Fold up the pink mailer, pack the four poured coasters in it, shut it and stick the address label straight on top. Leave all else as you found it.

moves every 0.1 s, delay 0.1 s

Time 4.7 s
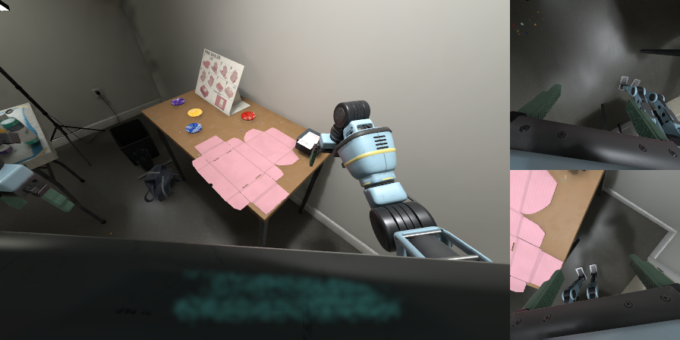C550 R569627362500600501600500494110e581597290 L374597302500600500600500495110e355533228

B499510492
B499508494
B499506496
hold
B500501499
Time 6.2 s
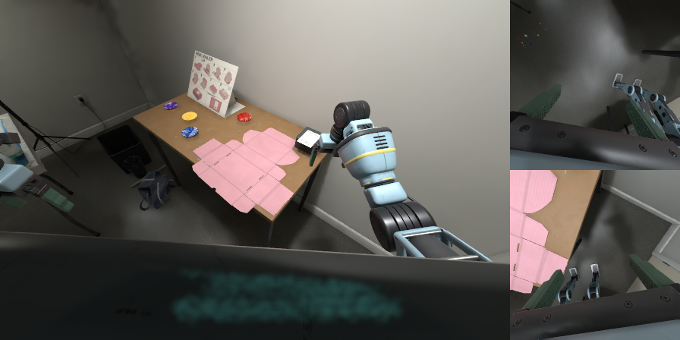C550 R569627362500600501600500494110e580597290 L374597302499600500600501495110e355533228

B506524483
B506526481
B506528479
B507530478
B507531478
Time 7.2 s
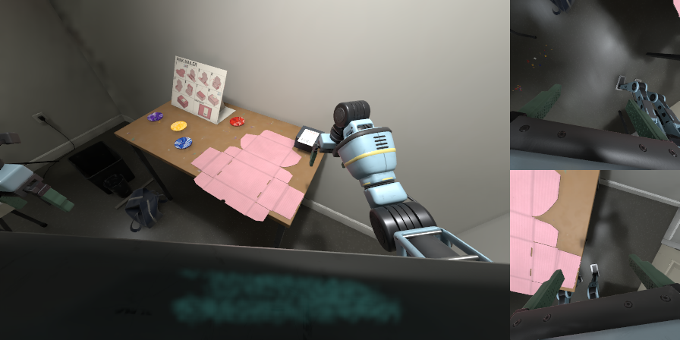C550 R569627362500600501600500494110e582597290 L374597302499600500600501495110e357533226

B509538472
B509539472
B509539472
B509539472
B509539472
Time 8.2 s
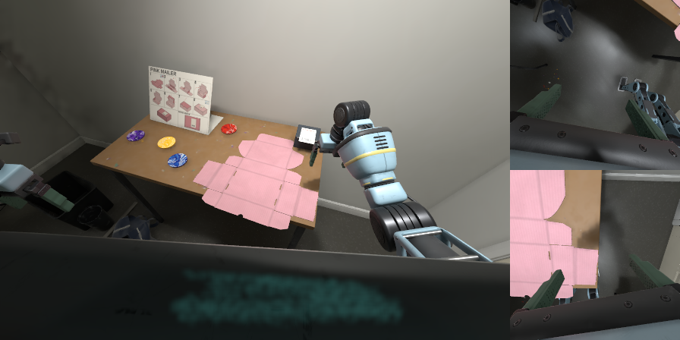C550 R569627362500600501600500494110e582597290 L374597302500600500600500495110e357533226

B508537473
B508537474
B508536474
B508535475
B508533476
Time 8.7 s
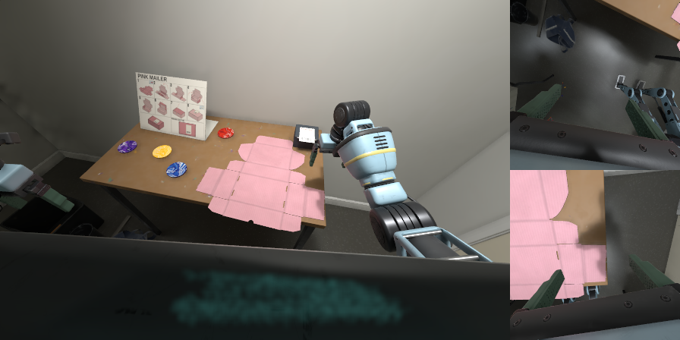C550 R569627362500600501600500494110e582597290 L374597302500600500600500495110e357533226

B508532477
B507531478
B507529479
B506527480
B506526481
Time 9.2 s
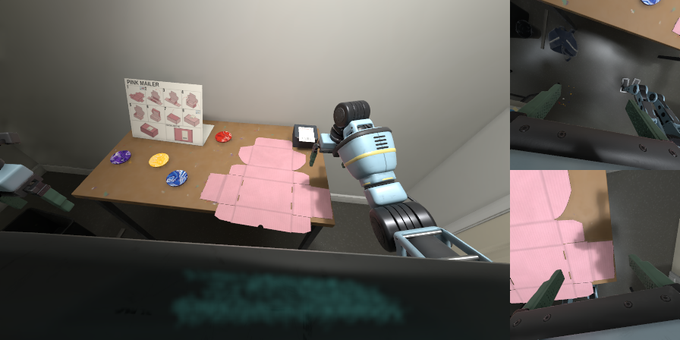C550 R569627362500600501600500494110e581597290 L374597302500600500600500495110e355533228

B505524483
B505521485
B504519486
B504517487
B503515489
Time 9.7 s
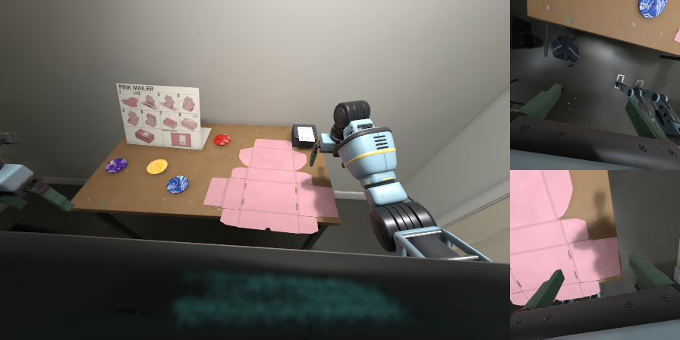C550 R569627362500600501600500494110e581597290 L374597302500600500600500495110e355533228

B503513491
B502511493
B501508494
B501505496
B501503498
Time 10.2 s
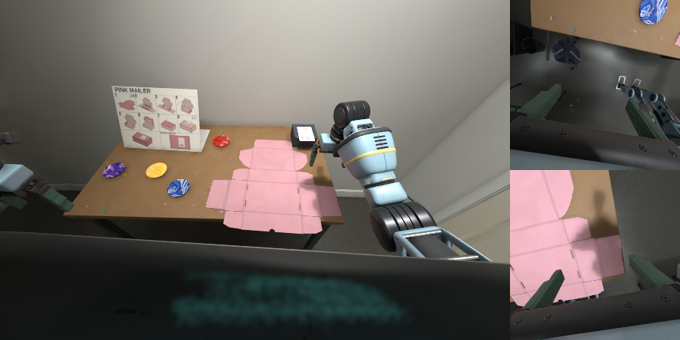C550 R569627362500600501600500494110e581597290 L374597302500600500600500495110e355533228

hold
hold
hold
hold
R500509499499500500500e499508500 L500506500499500500500e501496503
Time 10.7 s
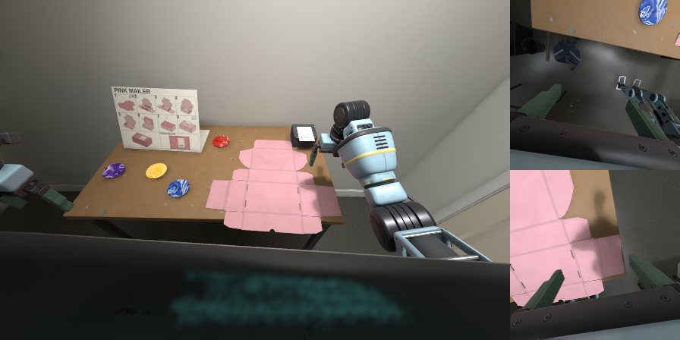C550 R569627362500600501600500494110e581597290 L374597302500600500600500495110e355533228

R500521498498500500500e500521502 L500516500498500500500e505490507
R500530497498500500500e509531503 L500525499498500500500e508488509
R501526500e522528505 L500525500e510488508
R501519502e527521507 L500522500e511490506
R500514502e524518508 L500518500e512493504
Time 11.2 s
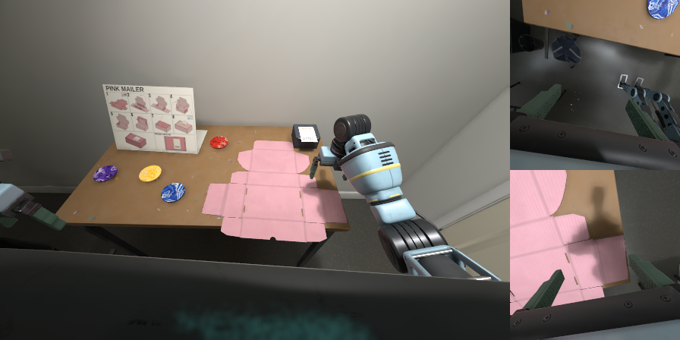C550 R568632350501600498600499494110e584600280 L373600291499600497600501495110e357521221

R500508502502500500500e519519509 L500512500502500500500e513495501
R500498503e512512507 L500503501503500500500e512494497
R500494502 L500498500
hold
L499501500
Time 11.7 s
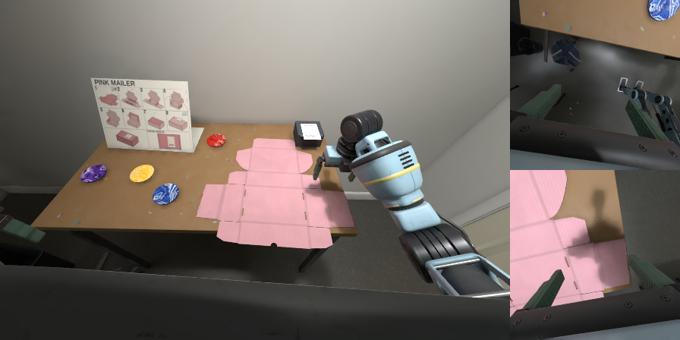C550 R568624344501600501600499494110e592598277 L373594284499600501600501494110e363509214

R500503499500500500500
R500501499500500500460 L501501500500500500460
R499502494500500501460 L517506504500500499460
R497504487500500502460e509505491 L535513509499500498460
R497505483500500502460e512505488 L545518512499500498460
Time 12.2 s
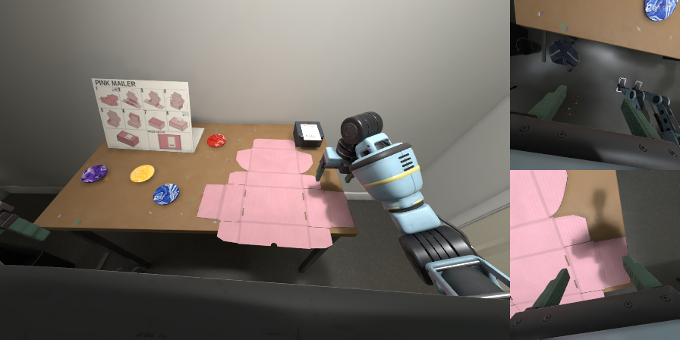C550 R567625343500600501600500494083e592598276 L378597285500600500600500494086e362510216

R496504483500500501470e510505488 L547518513500500499467
R496504483500500501500e511504489 L547517513500500498500
R496505483e514502489 L547518513
R497504483500501502500e516499490 L545517512500500498500
R496504484e515498490 L543515511
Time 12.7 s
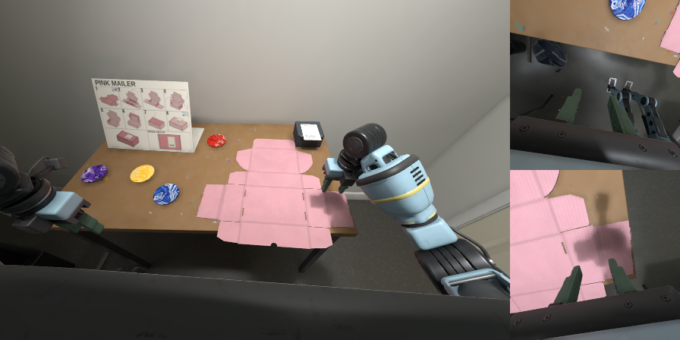C550 R565627332497600501600503494046e601600268 L405607293503600500600497494046e354539236

R496504484499500502500e514497491 L543515512500500498500e510583534
R496504484e515497491 L545517513e520575538
R497504483500500502500e516496491 L547517513500501499500
R497504483e516495490 L548517513500501498500
R496504483500500502500e515493491 L548517513
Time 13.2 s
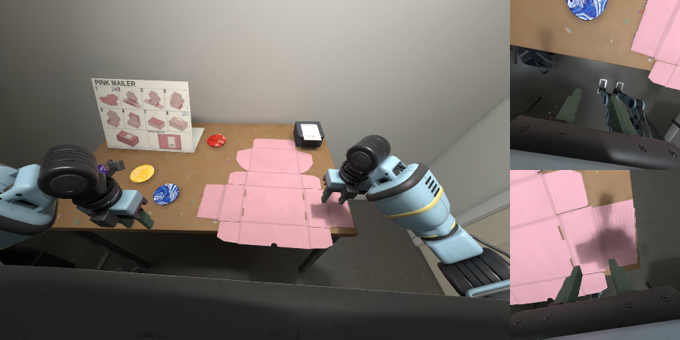C550 R563629324494600501600506494046e608599264 L427615299505600500600495494046e362572251

R496504482e515493491 L547518512e533529535
R496504482500500502500e515492492 L547518512499500498500e533522533
R496504483e515491492 L547516513e533517531
R496504484500500502500e512493492 L547517512500501498500e533513529
R496503483 L547517513e535514525
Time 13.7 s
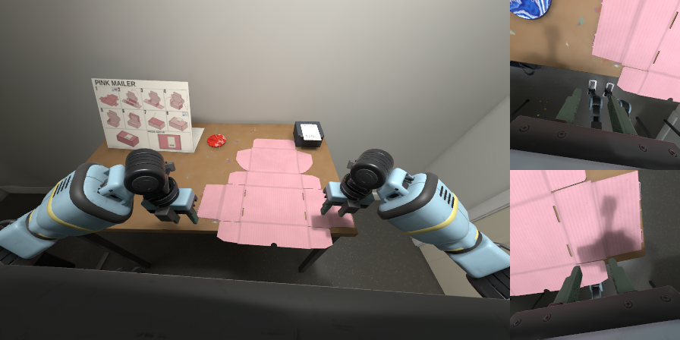C550 R561632314491600502599509494046e617594258 L455625307508600499599492494046e385589273

R496504482499500502500 L546517512500500498500e538517521
R497504483 L546517512500500498500e539516518
R498503487 L536513510
R499501494 L517505505
L503501501
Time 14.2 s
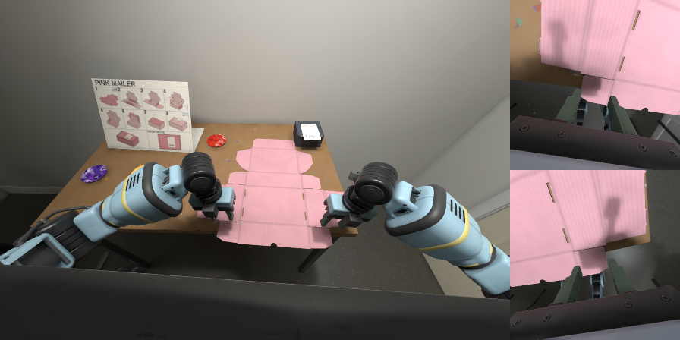C550 R559633306490599501599510493046e619595254 L475633313510599498599490493046e401596282

R499500500
R500500500500500501500
hold
hold
R500514500 L497513500
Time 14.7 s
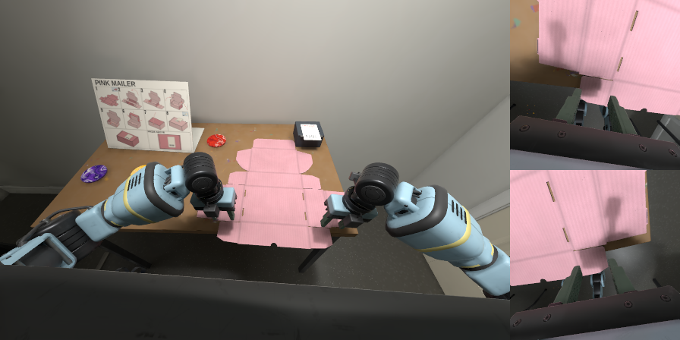C550 R559633306489599501599511493046e620595254 L475633313510599499599490493046e401596282

R500527500 L495526500
R500532500 L495532499500499500500
R500529501501499500500 L496529500
R500525500 L497524500
R500517500 L499517499
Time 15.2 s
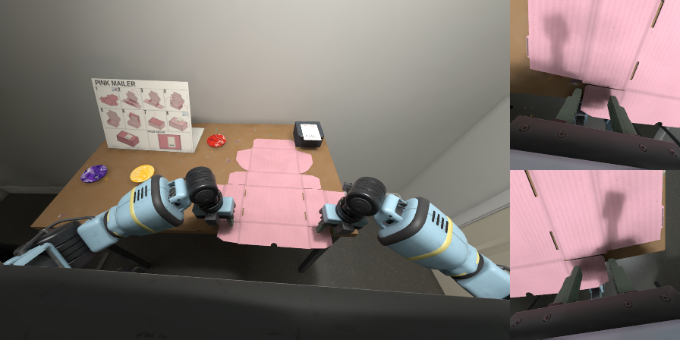C550 R559647306489599501599511494046e618598251 L473646313510599499599490494046e400599277

R500509500 L500508500
R500508500499500500500
hold
L500506500499500499500
hold
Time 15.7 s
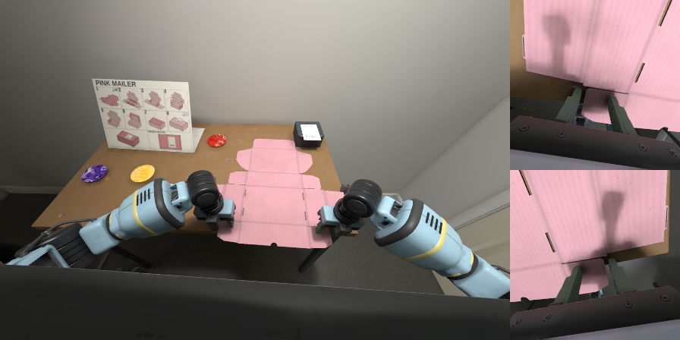C550 R559648307491600501599510494046e618599251 L473648314510599499599490494046e400600277

hold
R495505500 L505503500
R490503500 L509501499
R487501500 L507499499
R486499501 L500498500
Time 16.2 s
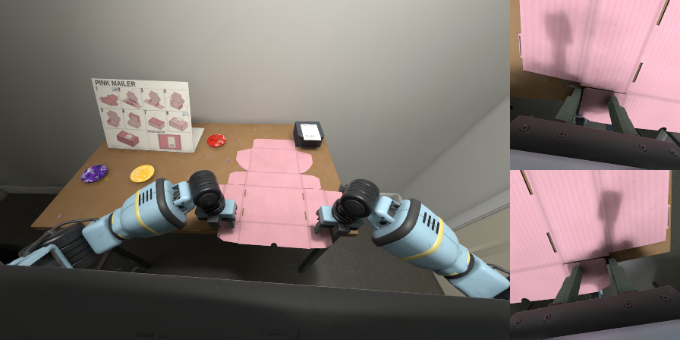C550 R557648307492600501599508494047e616600252 L474648313510600499599490494046e401601277

R482498501 L489497501500500499500
R478496501500499501500 L486496501500500500500
R482493501500500499500 L490493500500500502500
R487490501500500497500 L496490500500500504500
R490488500500499495500 L503488500500500506500
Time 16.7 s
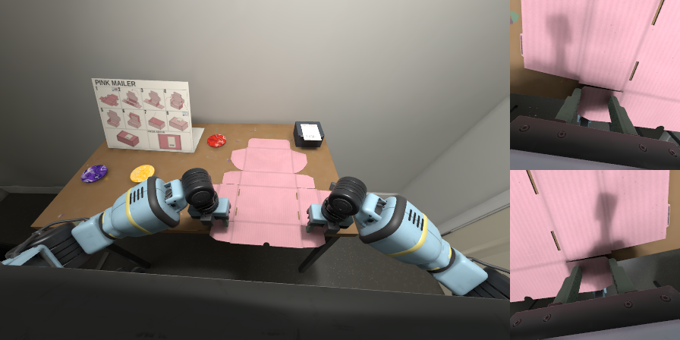C550 R551646307495600500600505494047e611602256 L468645313505600499600495495047e398599277

R491487500500499493500 L506487500501500507500
R491488500500500494500e491495516 L508488499501501506500e512493514
R493490500e497492513 L507490499e506491512
R502498499500499506500e513490498 L498498500499500494500e488494498
R511507499500499513500 L489507500499500487500
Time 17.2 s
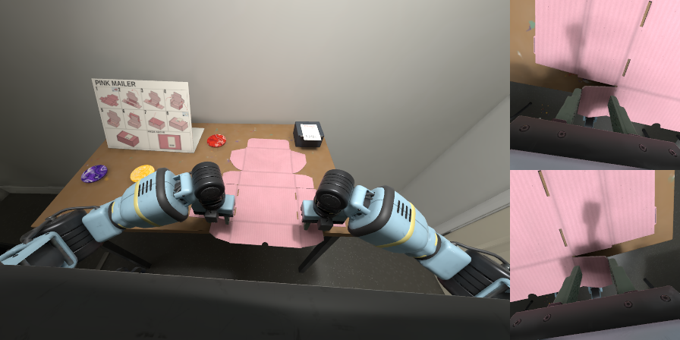C550 R548641307503600500600497494047e607600263 L470640313497600500600503494046e402596282

R510514499501500517500 L490514500499500483500
R503517499501500519500 L497517500499500481500
R495510500501500519500 L505509500499500481500
R490497502501501518500 L510496500499499482500
R487482502501501515500 L512482500499499485500
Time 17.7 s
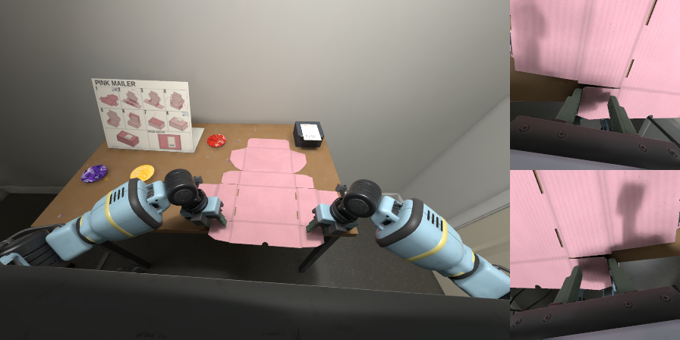C550 R550646307471596501596529495047e618599251 L468646313529596498596471495047e390597271

R482472501501500513500 L518472499499500487500
R473472501501499509500 L527473498
R471479501 L529480498500500497500
R469487501e484504519 L530487498
R470495502 L529494498
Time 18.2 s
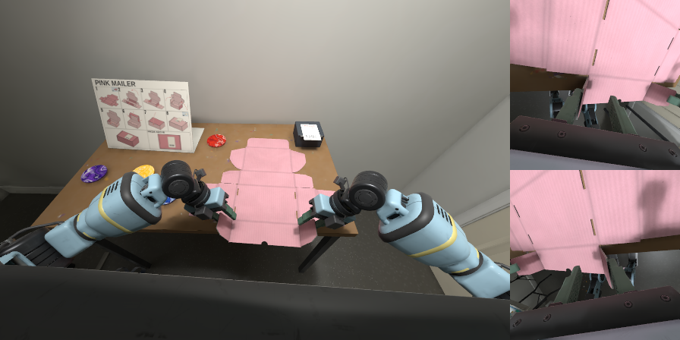C550 R537634308458591503590542495046e615599254 L480633313543590498590457495046e393598274

R471502501 L528501498
R473508501 L526507498
R476513501 L524513498
R480515501 L520516498
R486519501 L515519499
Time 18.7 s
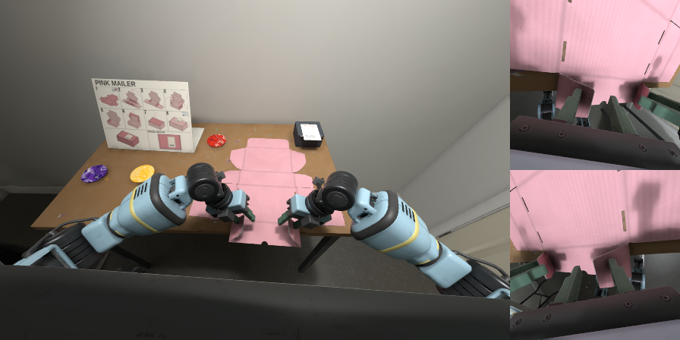C550 R525637309458591503590542495046e607603259 L493637312542591497590458495046e402601277

R491520500 L510520499
R495515500 L505515499
R499506500500500499500 L500506500500500501500
R507489500500500495500 L492488501500500505500
R517472499499500491500 L483471502500500509500
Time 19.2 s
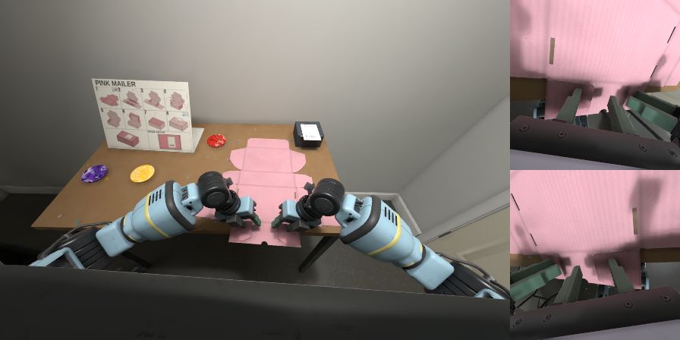C550 R522643309459591502591541495046e603606259 L496643312541591497591459495046e407604276

R527461499499500489500 L474462503501500512500e489472522
R534463499499500488500 L466464503501501513500e484468520
R540473504499500491500 L460473509500501509500
R543484512500500494500 L458484517500500505500
R538494524500500496500 L465495528500500504500
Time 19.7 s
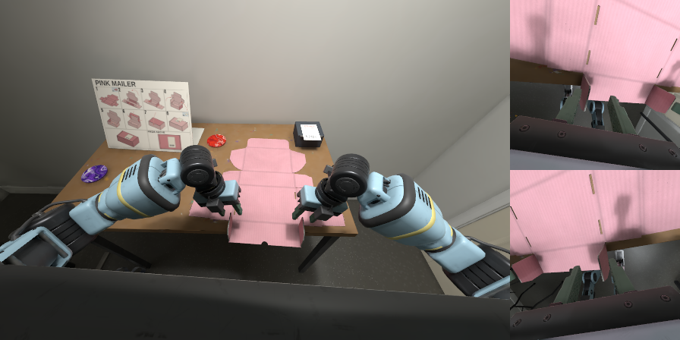C550 R539627310476597502597524494046e609597265 L479626315524597499597476495046e400592284

R529500535499500497500 L476501538500500504500
R518505543499500497500 L487505545500500503500
R510509546500500497500 L495509548500500503500
R507510547500500496500 L499511549501500503500
R507511547500500496500 L499512548501500504500
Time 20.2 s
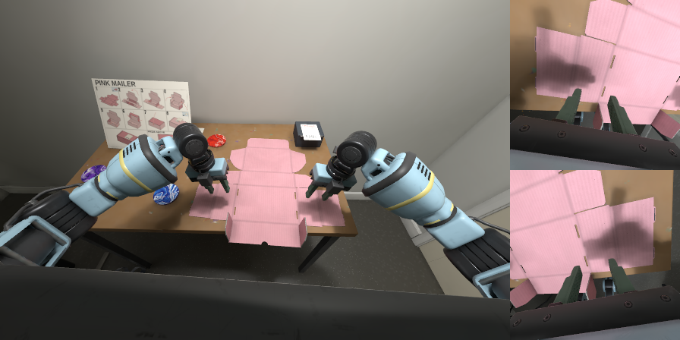C550 R551628330482598500598518494046e609591270 L470628337518598498598482495046e400587288

R506515546501500497500 L499515546501500504500
R506522543501500497500 L498521544501500503500
R507530537501500497500 L498530537501500503500
R506535530501500497500 L497535530501500503500
R503529517 L499529516501500502500
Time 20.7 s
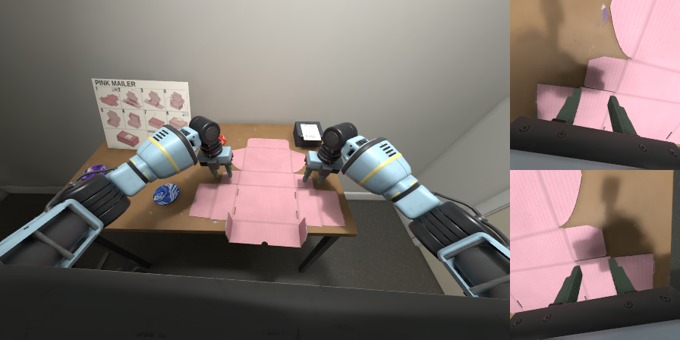C550 R555640353488599500599512494046e596588282 L469640360512599498599488495046e416584297

R500519505 L500519505
R499515500501500499500 L500516500
R500515499 L500515499
R500510500 L501510500
hold
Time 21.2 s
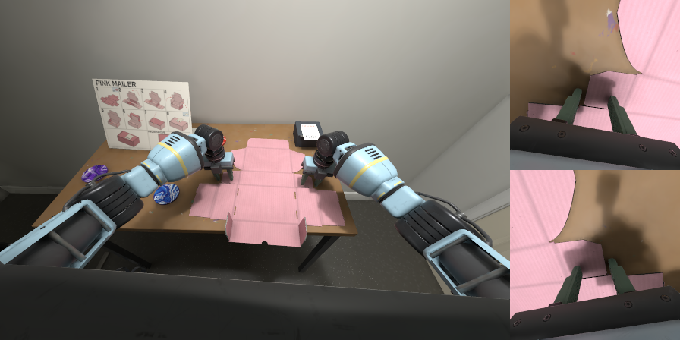C550 R555648357490599501599511494046e590589285 L468648363511599499599489494046e423586298

hold
R495505503 L506505501
R492502505 L512502502
R491500505 L512500502
R494498504 L508498502500501498500
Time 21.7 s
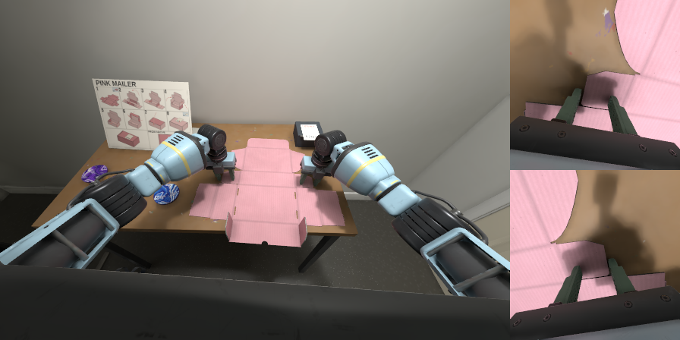C550 R554648357491600500599509494047e588588285 L470648363509600499599491495047e425585298

R496493502500500499500 L505493501501501501500
R495487501500500496500 L506488500501501504500
R493485500500499494500 L507485500501500506500
R492487500500499493500 L508486500500500507500
R491488501500500494500 L509488499500501506500
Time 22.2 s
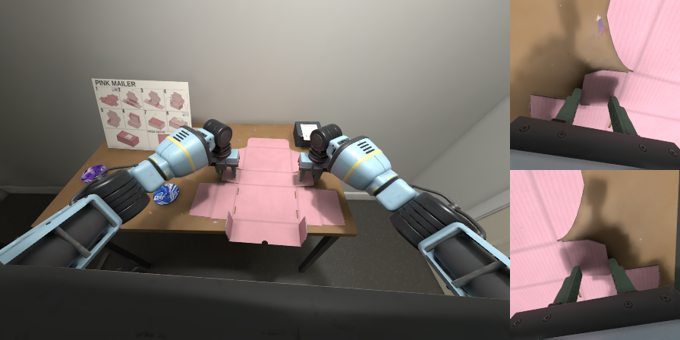C550 R553643357501600500600499494047e586586288 L472642363499600499600501495047e429582300

R492490501500500497500 L507490499
R502498499500499505500 L498498500500500495500
R511507499501499513500 L489507500499500487500
R510515499501500517500 L490515500499500483500
R502518500501500519500 L498518500499500482500
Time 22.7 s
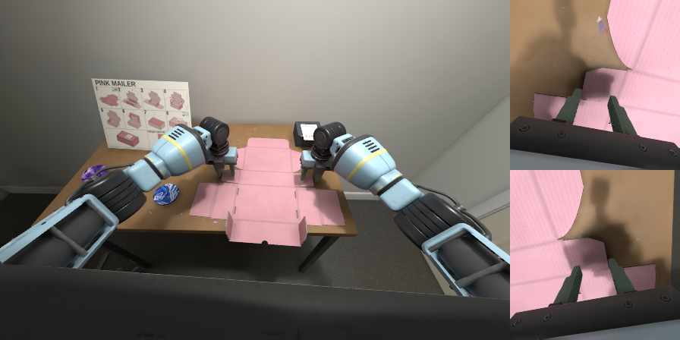C550 R555643357489599501599511494046e590587285 L470643363512599499599488494046e423584298

R495510500501500519500 L505510500499499481500
R491497501501501518500 L510496500499499482500
R487481501501501515500 L513481499499500485500
R481473501501500512500 L518472498499501487500
R472473501501499508500 L527473498
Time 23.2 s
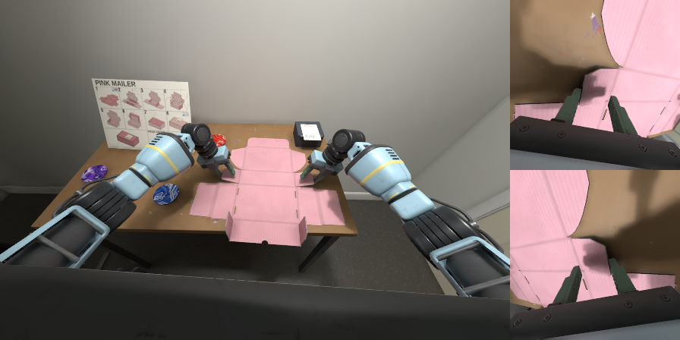C550 R550639358460592503591540494046e593590282 L474639363540592497591460495046e418588295

R471480502 L529481498499500497500
R470487502 L531488498e513495507
R470495501 L530495498e515496506
R471503501 L529501498
R473506502 L527506499
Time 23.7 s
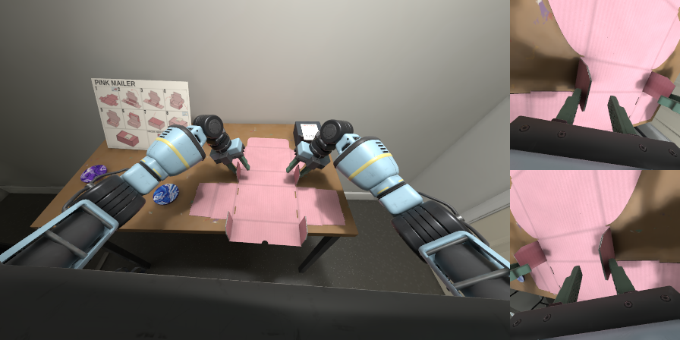C550 R534633358458591503590542495046e586590285 L490633362542590497590457495046e426585298

R477512501 L523512498
R480516501 L520516498
R485520501 L515520498
R490521501 L510521499
R495516500 L505515500
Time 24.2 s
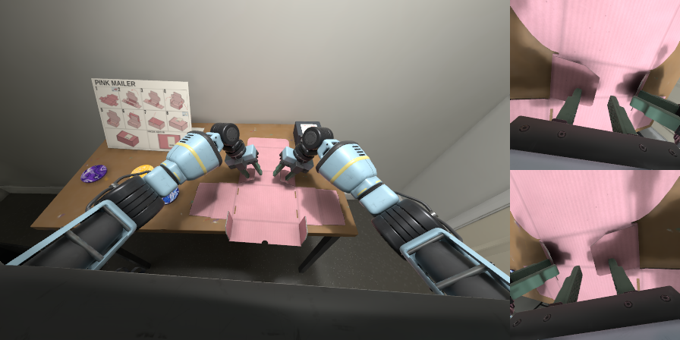C550 R525641359458591503590542495046e579591286 L499641361542590496590457495046e434587298

R500506500 L500506500501500501500
R508488499500500496500 L492488501501500505500
R517472499499500491500e514485506 L483472502500500509500
R527461499499500488500 L473461503501500512500
R534462497499500487500 L466463501501500513500
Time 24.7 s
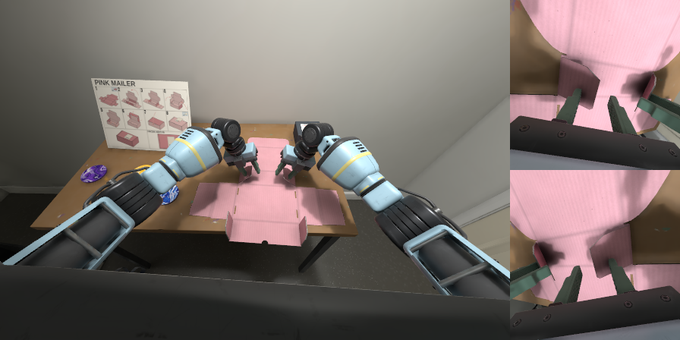C550 R529635359466594502594534494046e580589287 L495635362534594498594466494046e434585299

R540472491499500490500 L459472496500500510500
R544481485499500493500 L455481490500500506500
R544493477499500495500 L454493483500500504500e456501490
R541502472500500496500 L456502478500500504500
R538510469499500496500 L458509474500500505500
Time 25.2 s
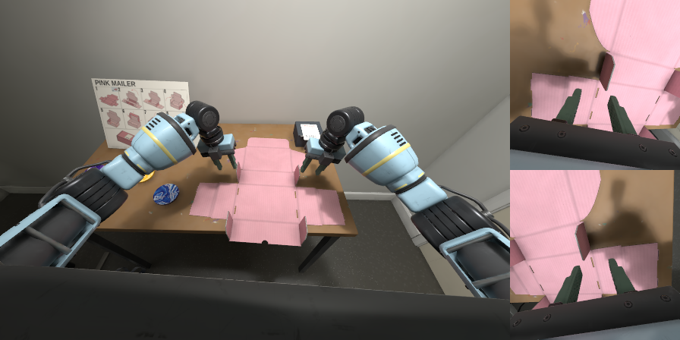C550 R552625351481598502598519494046e596585284 L472624356519598499598481494046e416581298

R535515468499500496500 L461516472499500505500
R533521469499500495500 L463521473499500504500
R532526471499500495500 L465526475500501504500
R530533475499500496500 L468532479500500505500
R526536481500500496500e516504478 L473535483500500504500
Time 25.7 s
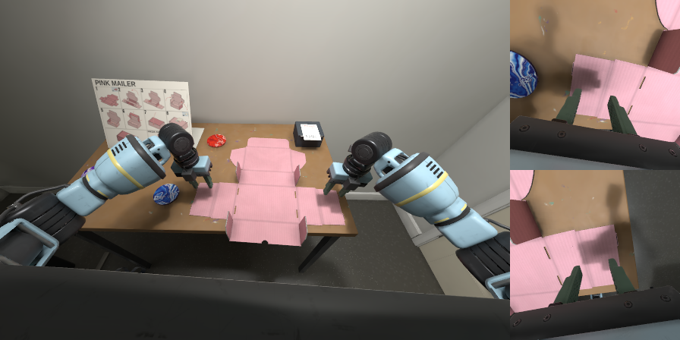C550 R572638333490600501599510493046e615591265 L449637341510600499599490494046e394587284

R515529489500499497500 L484529491
R505519497 L494520497500500501500
R500515500 L500516500
R499514500 L501514500
R500509500 L501509500
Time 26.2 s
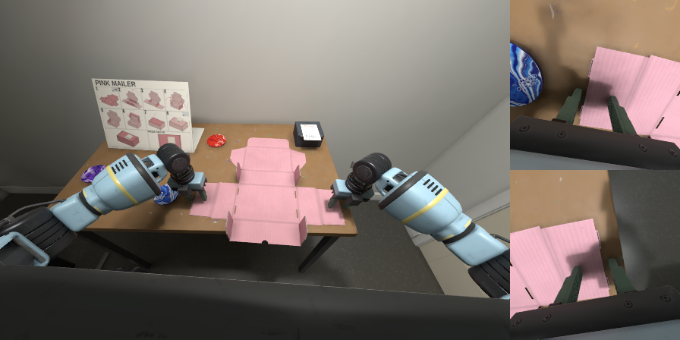C550 R576648330493600501600507494046e616592262 L445648339507600499600493494046e392590280

hold
hold
R493504502 L506504501
R488502503 L511501503
R488500503500500502500 L512499503
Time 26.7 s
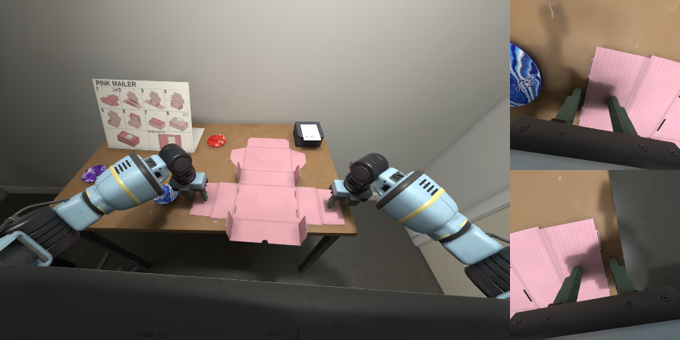C550 R574649331495600501600505494046e615593263 L447648339506600499600494495046e394590282

R493498502500500502500 L507497502500501499500
R495493502500500498500 L504492501500501502500
R494487501500499494500 L505487500501500506500
R492485501500499490500 L507485500501500510500
R490485501499500487500 L510485500501501513500
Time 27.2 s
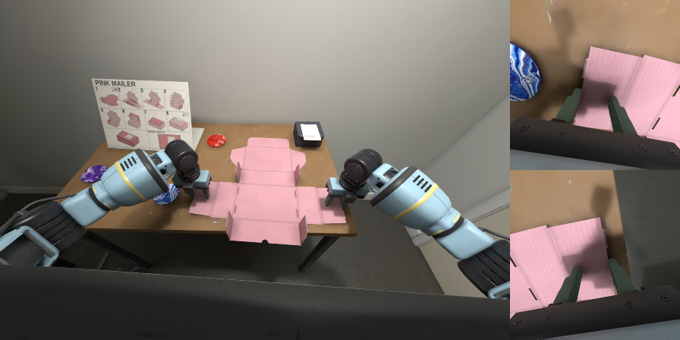C550 R573645331502600500600498494047e614592265 L448645340498600500600502495047e395589283

R487486501499500486500 L513486500501501515500e521492519
R485487501499499486500 L515487499501500515500
R483488501499499486500e481492522 L517488499501500513500
R483491501500499489500e485488521 L516491499501501510500e522492515
R493500501500499501500e500494505 L506501500500501499500e501491506
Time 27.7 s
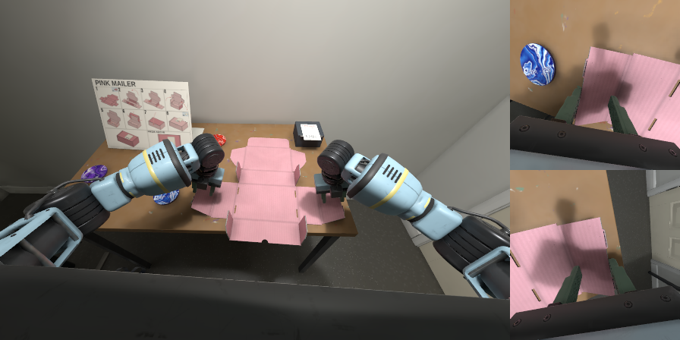C550 R568637331533594498594467493047e604588278 L453636340468595502595532495047e409584294

R504509500500499513500e516501488 L495509500499501488500e480497493
R510514499501500518500 L490514501498500482500
R511515499502500520500 L489514500498500480500
R512514499501500520500 L488514500499500480500
R512513500501500519500 L488513501499500481500
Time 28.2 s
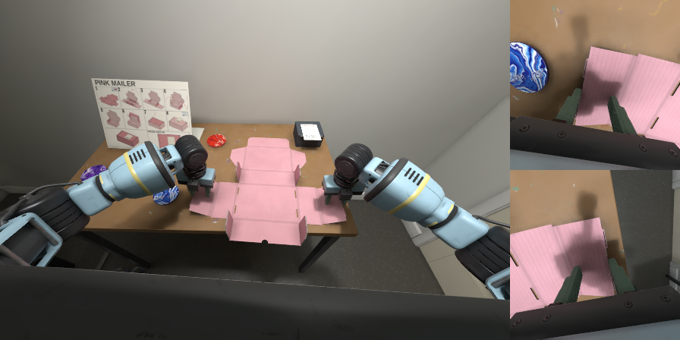C550 R573643330505600499600495494046e614589267 L448642339495600500600504494046e395585286

R508512500502500518500 L492513501499500482500
R501511500502500516500 L499511500499500484500
R494506500501500511500 L506505499499500489500
R489498501 L511498499
R488487501500500499500 L512487500500499501500
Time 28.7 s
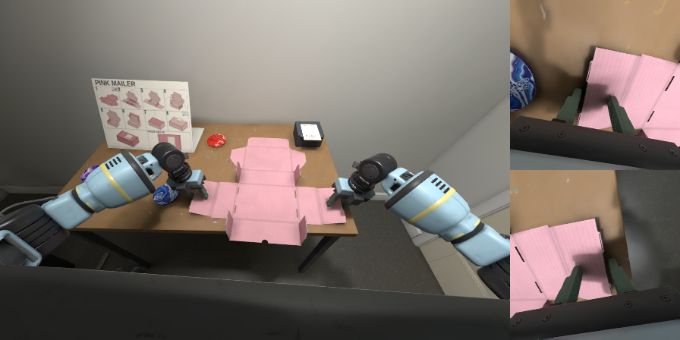C550 R573647331481598501598519494046e619590261 L448646340519598498598481494046e390587280

R488478501499500495500 L512478500501500505500
R482477501499500493500 L518476499501500507500
R478480501500500492500 L521481498500500509500
R476485501500499493500 L524485498500500507500
R474488501499499496500 L526487499500500504500e518495515
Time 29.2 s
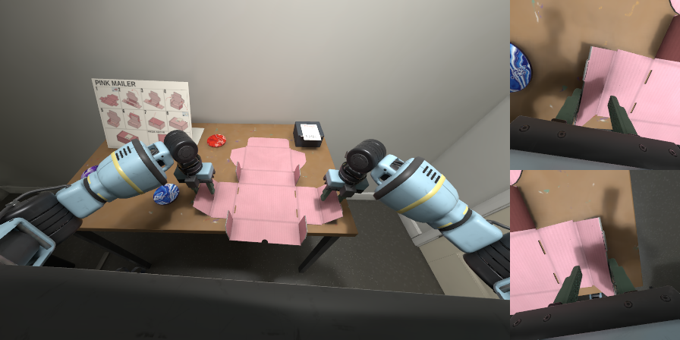C550 R564636331494600501600506494046e613588269 L457635339506600499600494494046e397585288

R469482502500500504500 L530482498500500496500
R464475502500500512500e492498509 L535475498499500488500
R457474503501500515500 L543474497499500485500
R450479503501500514500 L550479497499500486500
R446491503500500508500 L555491496
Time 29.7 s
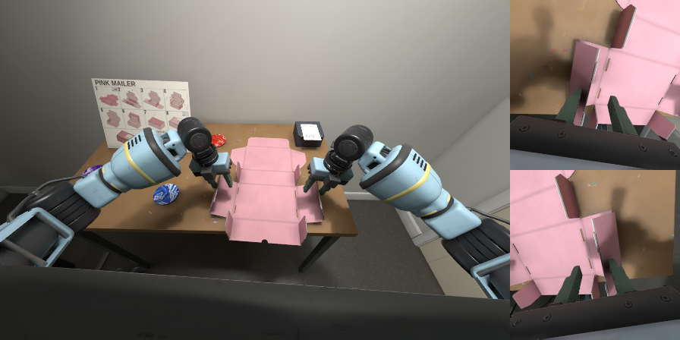C550 R543624333476597502597524494046e606589275 L478623338524597498597476495046e405584292

R451500503500500503500 L549500497500500497500
R486496501 L513496499
R525487499 L474487502
R547489497500500497500 L453490504501500503500
R552501496500500494500 L449501503500500506500e467490490
